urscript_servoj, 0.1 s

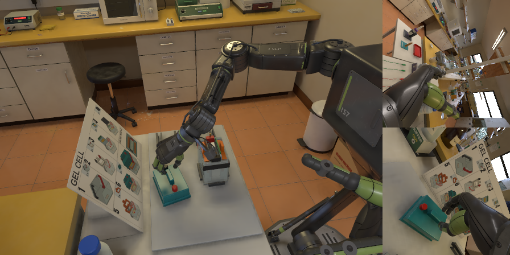R joints 88 29 -105 85 48 -61 54, 613 -147 916, 7 -28 -96, 97 24 0, 27, tips 16 26 125, 23 67 125, 6 67 126, -10 40 66, -21 40 59. L joints 39 57 -2 143 24 -89 157, 467 321 1303, 91 -37 17, -40 -85 33, 96, tips 15 12 123, 21 -106 124, 4 -106 125, -13 -107 122, -28 -104 102. Torso joints 445. Base. Camera 639 488 1586, -13 -77 -62, -98 20 -4
servoj([1.5369, 0.5074, -1.8293, 1.4890, 0.8398, -1.0643, 0.9408]) # right
rq_move(184) # right
set_thumb([0.016, 0.026, 0.125]) # right
set_index([0.023, 0.067, 0.125]) # right
set_middle([0.006, 0.067, 0.126]) # right
set_ring([-0.010, 0.040, 0.066]) # right
set_little([-0.021, 0.040, 0.059]) # right
servoj([0.6778, 0.9954, -0.0386, 2.4874, 0.4128, -1.5519, 2.7325]) # left
rq_move(0) # left
set_thumb([0.015, 0.012, 0.123]) # left
set_index([0.021, -0.106, 0.124]) # left
set_middle([0.004, -0.106, 0.125]) # left
set_ring([-0.013, -0.107, 0.122]) # left
set_little([-0.028, -0.104, 0.102]) # left
set_torso([0.445])
set_base([0.000, 0.000, 0.0000])

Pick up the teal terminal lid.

servoj([1.5195, 0.4830, -1.8272, 1.4601, 0.8253, -1.0924, 0.9865]) # right
rq_move(183) # right
set_thumb([0.015, 0.025, 0.125]) # right
set_middle([0.007, 0.068, 0.126]) # right
servoj([0.6823, 0.9956, -0.0392, 2.4866, 0.4145, -1.5529, 2.7318]) # left
set_base([0.000, 0.000, 0.0001])
